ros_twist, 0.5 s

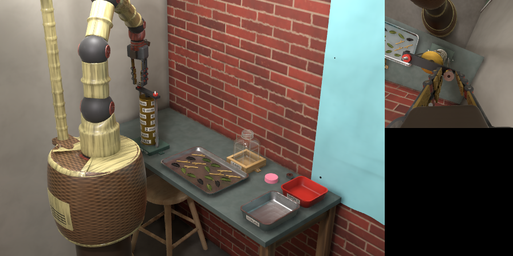R 472 308 1094, 0 0 -100, -35 94 0, 38. Base. Camera -989 -1632 2046, 61 65 -45, 73 -68 0

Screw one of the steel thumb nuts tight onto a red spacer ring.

twist: {linear: {x: 0.000, y: 0.000, z: 0.001}, angular: {x: 0.00, y: 0.00, z: 0.02}}
gripper: {position: 0.024}
cmd_vel: {linear: {x: 0.000, y: 0.000}, angular: {z: 0.000}}
